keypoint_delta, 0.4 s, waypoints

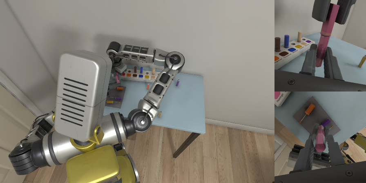R -91 783 617, 1 100 2, 78 1 -62, 26. L -89 850 617, 94 0 33, 33 0 -94, 15. Base. Camera 999, 3 84 55, 100 -3 0

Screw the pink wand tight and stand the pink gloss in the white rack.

R500501501492501460509499538 L500500500495500514505500486 B500500500
